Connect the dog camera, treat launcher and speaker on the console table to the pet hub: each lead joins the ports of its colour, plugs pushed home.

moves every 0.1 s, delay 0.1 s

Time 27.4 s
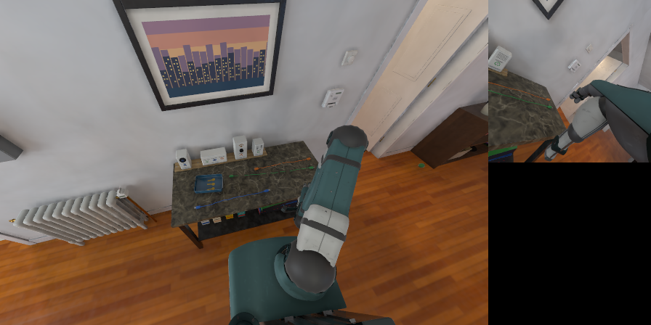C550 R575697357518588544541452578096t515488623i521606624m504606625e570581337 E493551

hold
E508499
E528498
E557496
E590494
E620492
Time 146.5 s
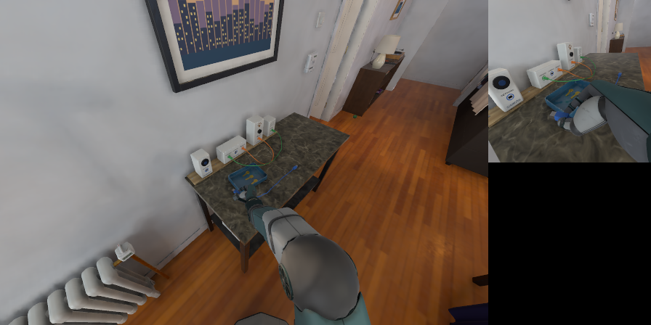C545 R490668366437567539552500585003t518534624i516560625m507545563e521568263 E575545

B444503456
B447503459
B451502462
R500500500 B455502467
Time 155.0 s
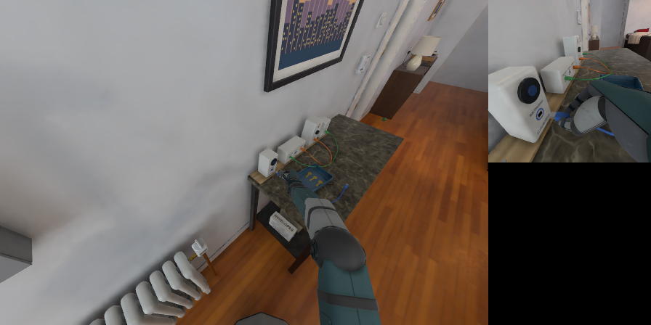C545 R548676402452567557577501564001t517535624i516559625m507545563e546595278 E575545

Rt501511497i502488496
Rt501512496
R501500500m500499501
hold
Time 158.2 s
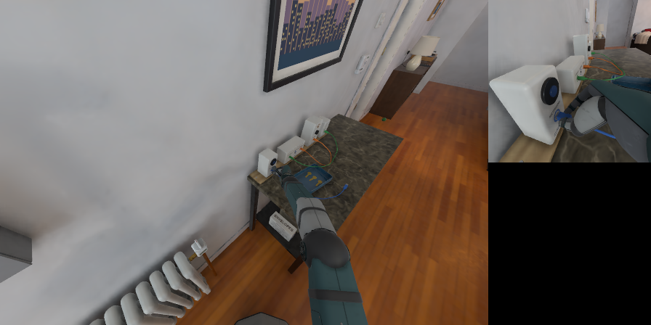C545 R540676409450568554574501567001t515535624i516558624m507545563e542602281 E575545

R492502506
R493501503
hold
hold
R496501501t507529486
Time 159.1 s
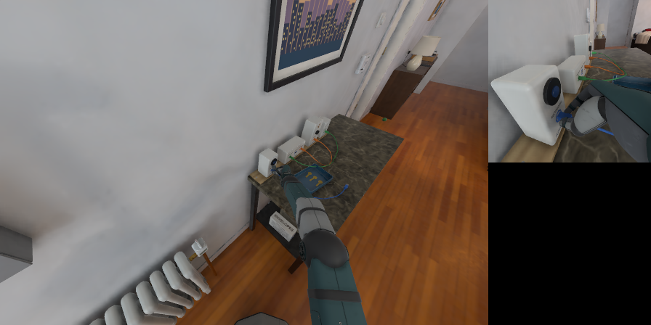C545 R540676409450568554574501567001t514536623i516559625m507545563e542603280 E575545

hold
R500499499
R500499499500500500500
R501499499
hold
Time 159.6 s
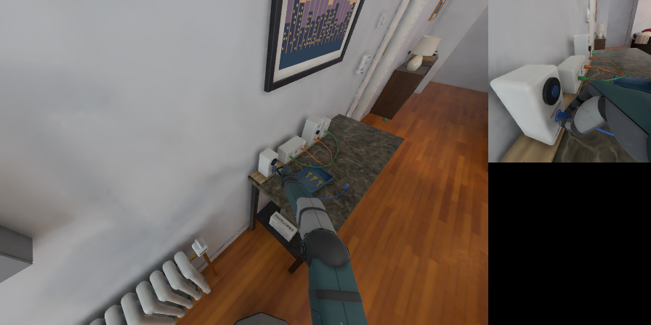C545 R541676408450568554574501567001t515536623i516559625m507545563e543603280 E575545

R500499499t504523491i504477490
Rt501508498i501492498
Rt500499500i499501500
R500499499t499497500i498503500
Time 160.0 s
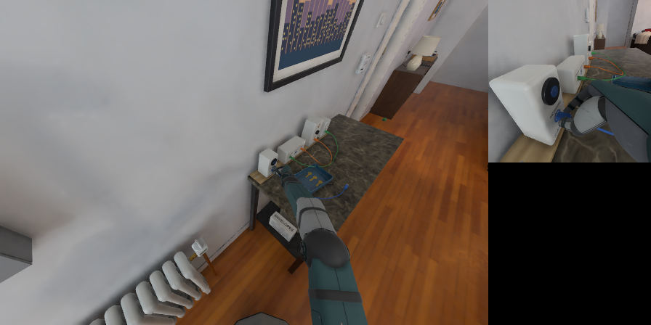C545 R541676408450568554574501567003t516535624i517560625m507545563e543603280 E575545

Rt499496499i499505499
Rt500492500i500507500m500499505
Rt500494500m500499504
R499500500t500496501i500502501m499498507
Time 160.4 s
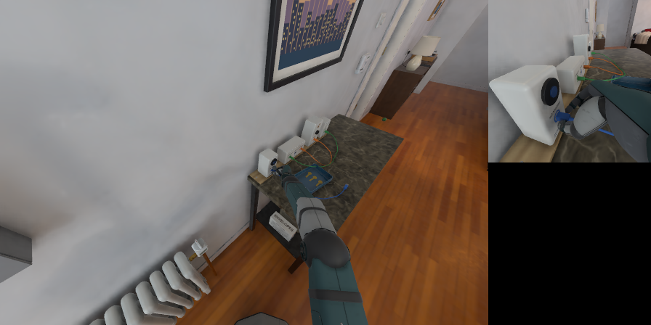C545 R541676408450568554574501567012t515529624i516566625m507544565e543602280 E575545

R500499499t500495500i499504500m499500506
R504493494t500496500m500500506
R509486489500501499500t500497500m500501503
R511483484500500498500i500501500m500500502
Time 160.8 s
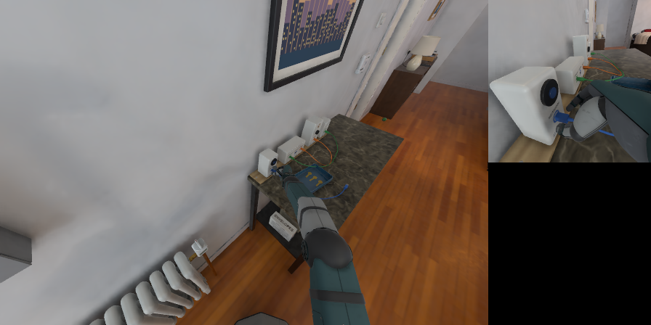C545 R542674407451568554574501567019t515523624i515571625m506543573e543600280 E575545

R509484481499499496500
R504488481498497494500m500500501
R499491481498495492500
R497492478498492489500
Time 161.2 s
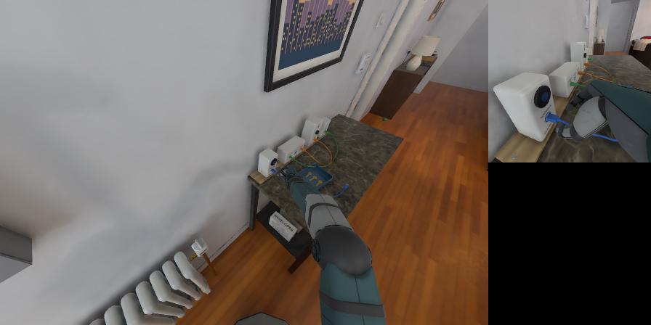C545 R545668398455573551572495570020t515523624i515572625m506543574e544586275 E575545

R496491474498491487500
R496490471497490485500
R495490470496489485500
R494490470497489485500
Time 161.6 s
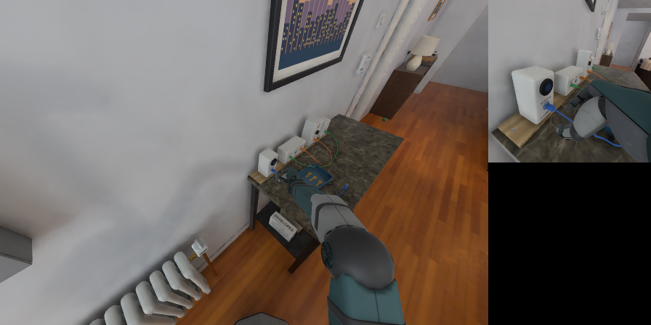C545 R544665388462581544561486578020t515523624i515572625m506543574e544577271 E575545

R493491470497488485500
R494491470497488485500
R494491471497488485500
R494491470497488485500
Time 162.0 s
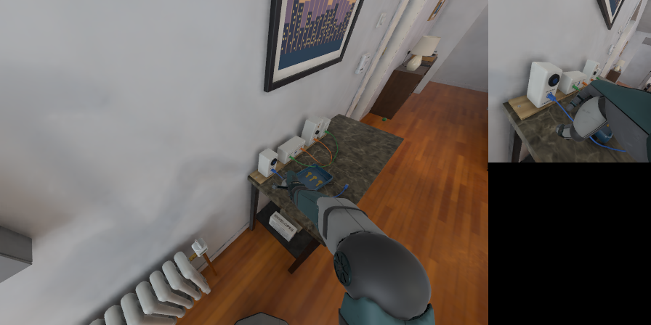C545 R543661375475590536543477587020t515523624i515572625m506543574e543566264 E575545

R494491470497488485500
R494491470497488486500
R494491471497488486500
R494491471497488486500
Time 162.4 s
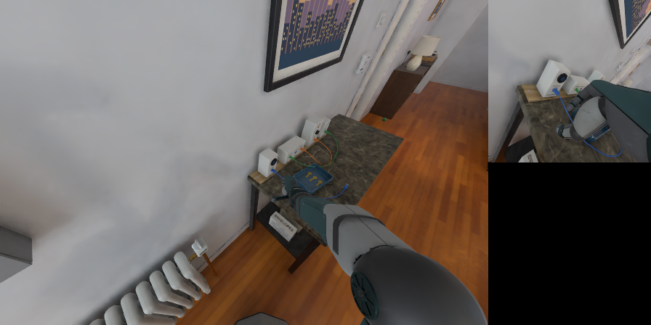C545 R541657361491595530519473594020t515523624i515572625m506543574e541555254 E575545

R494492471497488486500
R495493474497489488500
R496494479498491490500
R498497488
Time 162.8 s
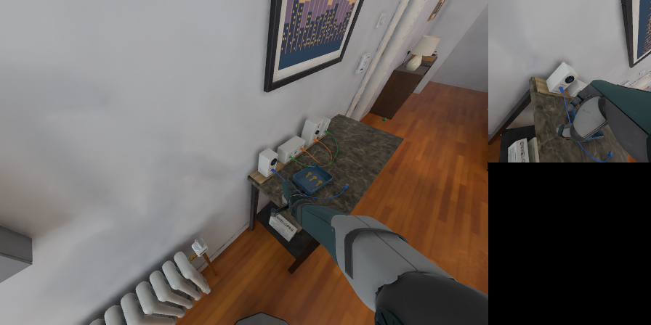C545 R540654350504596526500474596020t515523624i515572625m506543574e539549246 E575545

R499499496499498498500
hold
hold
hold
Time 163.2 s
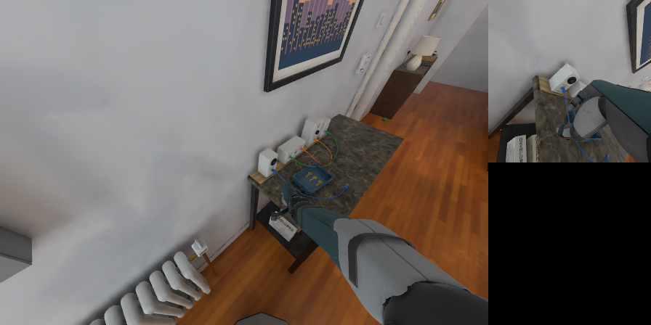C545 R540654349505596526497474597020t515523624i515572625m506543574e539548245 E575545

hold
B502500500
B509500499
B519500497
B530500491
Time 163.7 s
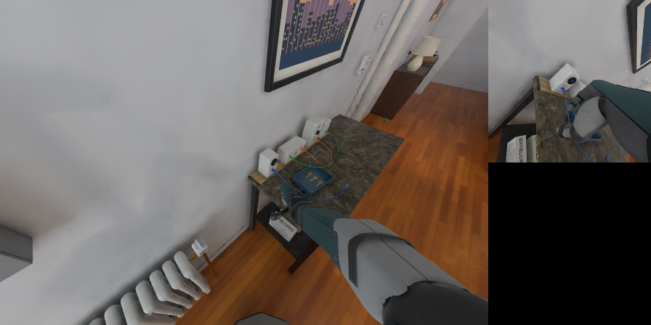C545 R540654349505596526498474597020t515523624i515572625m506543574e541548246 E575545

B540499485
B549498482
B557498482
B563498484
